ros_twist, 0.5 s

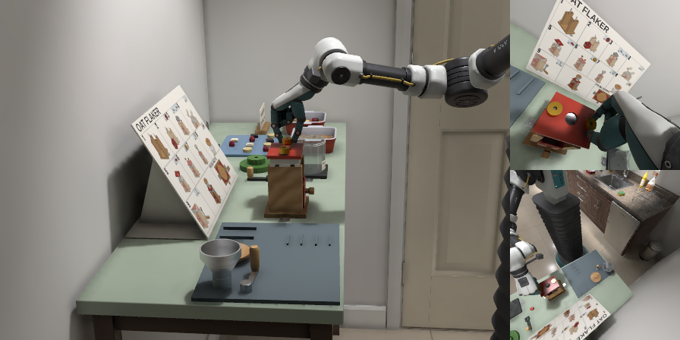R 475 -546 170, 0 0 -100, 91 -41 0, 8, tips 12 31 124, 15 63 126, 7 44 63, -10 42 56, -22 42 51. Base. Camera 728 987 609, -10 -94 -32, -99 12 -4

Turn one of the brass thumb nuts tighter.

twist: {linear: {x: 0.000, y: 0.001, z: 0.000}, angular: {x: 0.00, y: 0.00, z: 0.00}}
gripper: {position: 0.018}
thumb: {thumb_x: -0.002, thumb_y: -0.023, thumb_z: 0.001}
index: {index_x: -0.001, index_y: 0.027, index_z: 0.001}
middle: {middle_x: 0.000, middle_y: -0.003, middle_z: 0.010}
ring: {ring_x: 0.001, ring_y: -0.003, ring_z: 0.010}
little: {little_x: 0.001, little_y: -0.004, little_z: 0.007}
cmd_vel: {linear: {x: 0.000, y: 0.000}, angular: {z: 0.000}}
